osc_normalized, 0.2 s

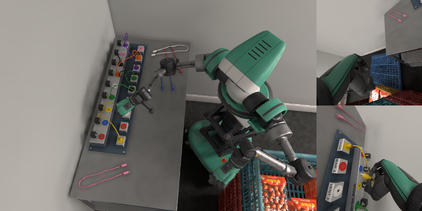R 687 -284 154, 20 -58 -79, 95 30 2, 1, tips 18 36 106, 18 59 108, 7 45 63, -10 43 55, -22 42 51. L 483 345 281, 2 26 -97, -100 9 0, 11, tips 17 -28 106, 18 -65 108, 6 -44 74, -10 -40 66, -22 -39 60. Base. Camera 846 467 1412, -25 -45 -86, -86 51 -2

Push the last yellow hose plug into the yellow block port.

[0.101, -0.258, -0.022, -0.227, -0.060, 0.035, 0.99, 0.000, 0.000, 0.000, 0.000, 0.000, 0.000, 0.000, 0.000, 0.000, 0.000, 0.000, 0.000, 0.000, 0.000, 0.000, 0.000, 0.000, 0.000, 0.000, 0.000, 0.000, 0.76, 0.000, 0.000, 0.000, 0.000, 0.000, 0.000, 0.000, 0.000, 0.000, 0.000, 0.000, 0.000, 0.000, 0.000, 0.000, 0.000, 0.000, 0.000]
